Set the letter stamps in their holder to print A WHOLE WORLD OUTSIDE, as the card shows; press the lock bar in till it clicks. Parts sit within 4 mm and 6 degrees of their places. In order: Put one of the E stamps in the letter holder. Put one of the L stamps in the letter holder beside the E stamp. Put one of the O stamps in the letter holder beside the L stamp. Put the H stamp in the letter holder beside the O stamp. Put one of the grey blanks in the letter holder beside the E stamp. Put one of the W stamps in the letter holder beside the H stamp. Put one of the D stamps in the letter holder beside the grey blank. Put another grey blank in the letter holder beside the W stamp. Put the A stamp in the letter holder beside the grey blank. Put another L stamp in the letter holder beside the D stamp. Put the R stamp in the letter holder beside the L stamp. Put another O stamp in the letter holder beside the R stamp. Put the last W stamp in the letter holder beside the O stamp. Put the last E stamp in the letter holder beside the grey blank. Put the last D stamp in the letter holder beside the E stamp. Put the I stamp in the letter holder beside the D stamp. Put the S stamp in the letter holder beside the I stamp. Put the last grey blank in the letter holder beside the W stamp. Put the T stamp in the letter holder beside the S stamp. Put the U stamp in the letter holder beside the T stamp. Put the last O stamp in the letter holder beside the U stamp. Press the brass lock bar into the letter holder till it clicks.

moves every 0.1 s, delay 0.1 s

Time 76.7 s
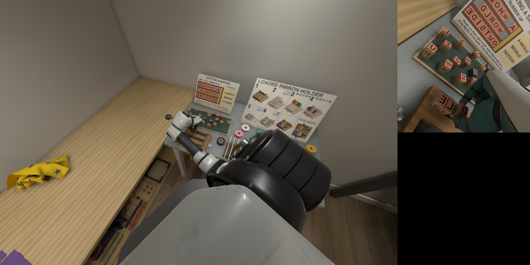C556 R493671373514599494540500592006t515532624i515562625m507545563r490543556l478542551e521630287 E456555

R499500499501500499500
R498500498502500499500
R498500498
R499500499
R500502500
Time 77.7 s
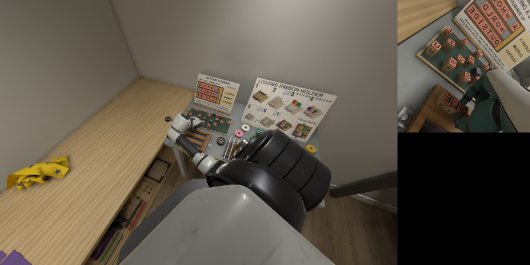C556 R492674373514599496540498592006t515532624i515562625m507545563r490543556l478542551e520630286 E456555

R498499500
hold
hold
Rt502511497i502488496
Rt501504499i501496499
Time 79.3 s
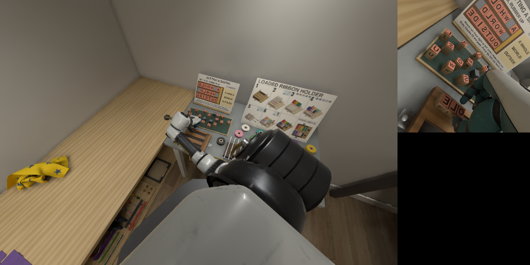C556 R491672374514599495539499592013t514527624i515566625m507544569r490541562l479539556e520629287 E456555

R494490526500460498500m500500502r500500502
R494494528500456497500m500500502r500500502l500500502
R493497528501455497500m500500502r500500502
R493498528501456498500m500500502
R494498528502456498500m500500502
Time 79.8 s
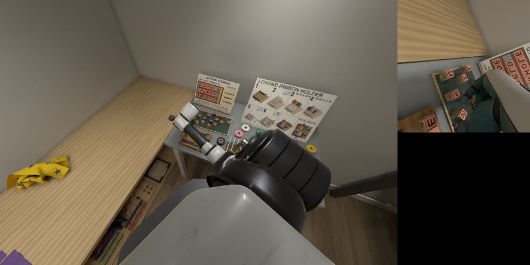C556 R488666388520598505470501595013t515527624i515567625m506543572r490540565l478539559e530627295 E456555

R495498527502457498500m500500502
R495499525502460499500
R496500523502464500500
R497502521503467500500
R497503518502471500500
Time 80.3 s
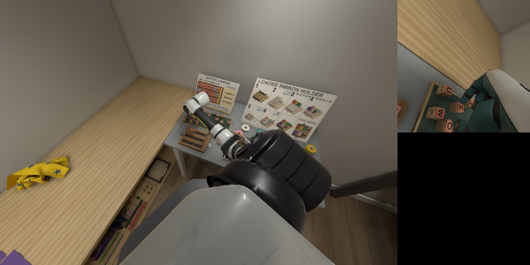C556 R485666402513597521413501550013t515527624i515567625m506543574r490541566l478539560e536618311 E456555

R498506512501479500500
R499507507501487500500
R499506502501494500500
hold
R500498498
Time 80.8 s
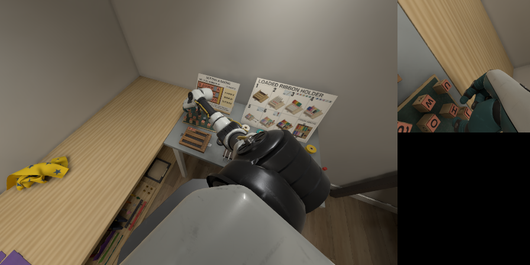C556 R484670409506596527402501518013t515527624i515567625m506543574r490541566l478539560e532612320 E456555

R501497498500500500500
hold
R500499499
R500504499
R500509498
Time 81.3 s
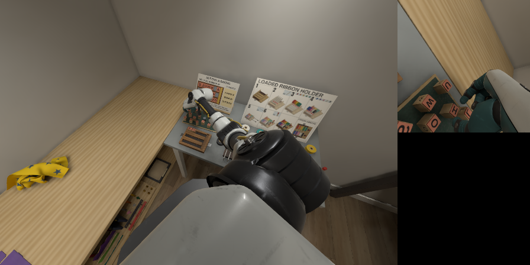C556 R484670409505596527402501518013t515527624i515567625m506543574r490541566l478539560e532612320 E456555

R500510498
R500508498
hold
R500500498
hold
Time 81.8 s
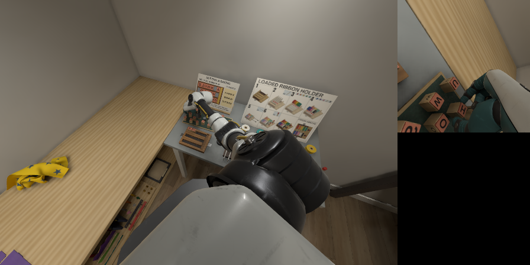C556 R484675409505596527402501518013t515527624i515567625m506543574r490541566l478539560e530612320 E456555

hold
hold
hold
R500497498
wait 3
Rt501503500i500496500
hold
Ri500496500
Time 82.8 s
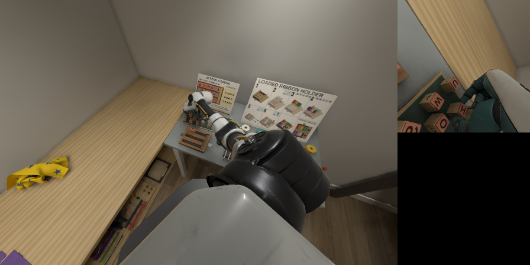C556 R484675409505596527402501518012t515528624i515566625m506543574r490541566l478539560e530612320 E456555

Rt500503501i500496500
Ri500496500
Rt500501500i500498500
Rt500507497i501492497m500500498r500500498l501501499
Rt501514495i502486495m500500497r500500497l501500497
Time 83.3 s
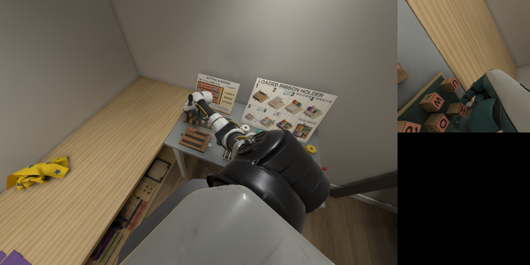C556 R484675409505596527402500518008t515530625i515563626m506543574r490541566l478539560e530612320 E456555

Rt502516494i503485494m500500497l501500497
R500497498t502517495i503485495m500500497r500500497l501500497
Rt502516495m500500497r500500497l501501497
Rm500500497
R500492499i502484494m500500497r500500497l500500498
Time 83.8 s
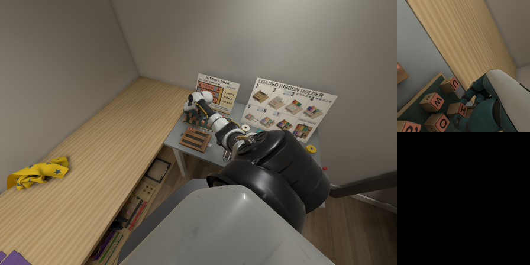C556 R484675409505596527402500518006t515531624i517561625m507543570r490540562l479539556e530612319 E456555

R500482499m500500497l500500498
R501474496500497500500
R503470492500493500500m500500497r500501497l500501498
R507476481500483501500
R513484467500468500500
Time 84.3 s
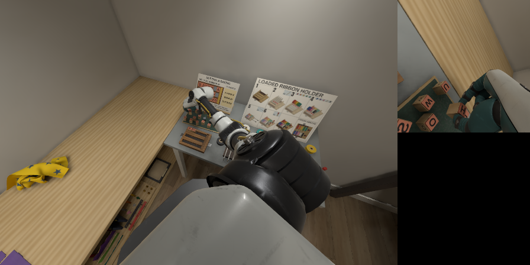C556 R485668408505596527401500515006t515532624i517561625m507543566r490540559l479540553e535611319 E456555

R517492457500458500500m500501498r499501499l500501499
R518495454499455501500
R518498454499454500500
R517500454499453500500
R516503457499456500500
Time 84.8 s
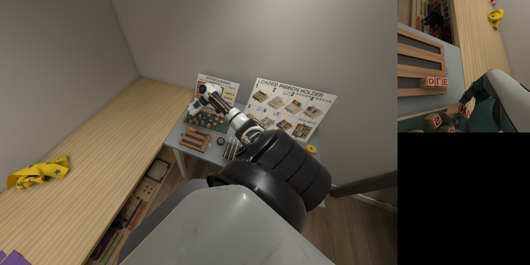C556 R491662389487596525412501453006t515532624i517561625m507544563r490542556l478541551e551607320 E456555

R514508461499460500500r500501499
R510515471498470500500
R505520486
R501517495499496500500
hold
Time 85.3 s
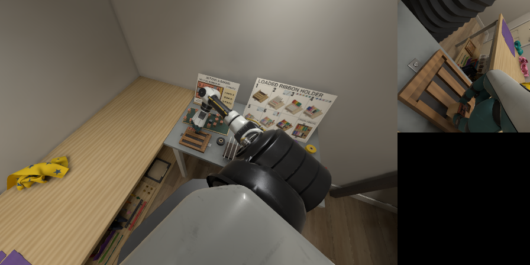C556 R498668370475596511460500408006t515532624i517561625m507545563r490543556l478542551e549610318 E456555

R499500499
Rt503516495i501485495
hold
R499499499500501500500
R498501500499503500500
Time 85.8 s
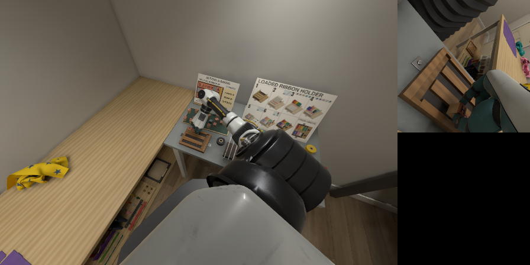C556 R498671370475596511461500408006t516532624i515561625m507544562r490543556l478542551e547611317 E456555

R497502501498504500500
hold
R499500499
R500502498
R500504499
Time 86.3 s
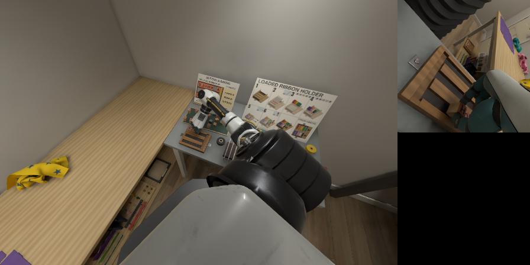C556 R497672370475596510457498410006t516532624i515561625m507544562r490543556l478542551e546611318 E456555

R499505499
R498505499
R497501500
R497499499
R498498499
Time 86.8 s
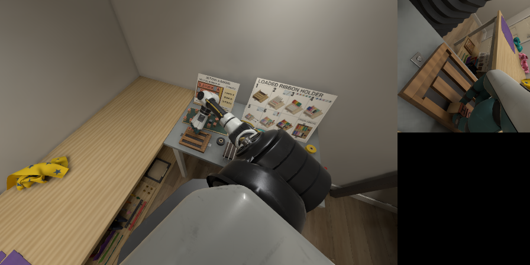C556 R497674371475596510457498410006t516532624i515561625m507544562r490543556l478542551e544611318 E456555

hold
hold
hold
hold
R499499499501497503500t501515495i503484494m500501500
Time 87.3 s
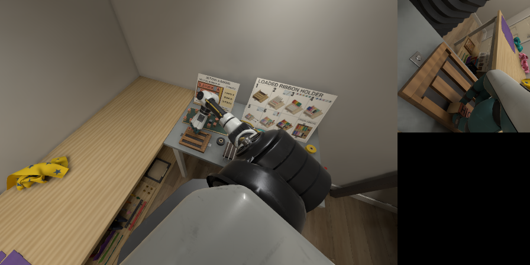C556 R496674371475596510457498410006t516532624i515561625m507544562r490543556l478542551e543611318 E456555

R500499499503495506500
R500499499502496505500
hold
hold
hold
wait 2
